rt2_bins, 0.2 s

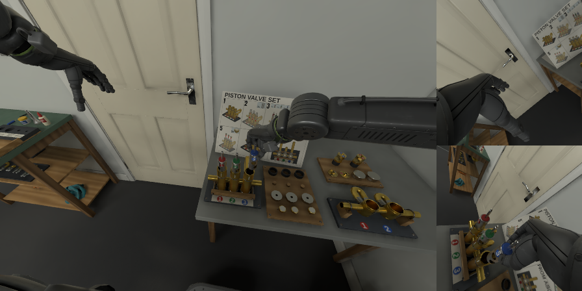R 475 -44 223, 0 0 -100, 77 64 0, 13, tips 13 21 104, 13 56 105, 5 37 53, -8 36 47, -18 35 43. L 445 369 385, 0 0 -100, -100 0 0, 81, tips 13 10 103, 18 -89 104, 3 -90 105, -11 -90 102, -24 -88 86. Base. Camera 135 15 559, 72 11 -68, 15 -99 0

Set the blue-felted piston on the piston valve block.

0 127 128 121 128 128 128 255 128 128 128 128 128 128 128 128 128 128 128 128 128 128 128 128 128 128 128 128 128 0 128 128 128 128 128 128 128 128 128 128 128 128 128 128 128 128 128 128
